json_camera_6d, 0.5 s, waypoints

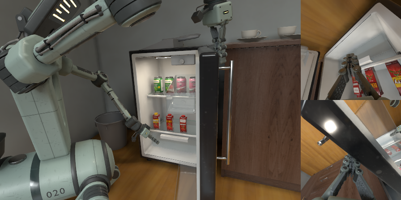R 232 -138 619, 24 90 37, -32 -28 90, 0. L 42 277 1250, 64 59 49, -47 -21 86, 0. Camera 827, -8 -96 -28
{"right": {"position": [0.232, -0.138, 0.619], "rotation": [-0.915, 0.336, -0.224, -0.325, -0.284, 0.902], "gripper": 0.000}, "left": {"position": [0.042, 0.277, 1.250], "rotation": [-0.609, 0.779, -0.147, -0.471, -0.206, 0.858], "gripper": 0.000}}

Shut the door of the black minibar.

{"right": {"position": [0.115, -0.140, 0.655], "rotation": [-0.844, 0.269, -0.465, -0.529, -0.266, 0.806], "gripper": 0.000}, "left": {"position": [-0.084, 0.264, 1.248], "rotation": [-0.689, 0.648, -0.324, -0.553, -0.180, 0.814], "gripper": 0.040}}
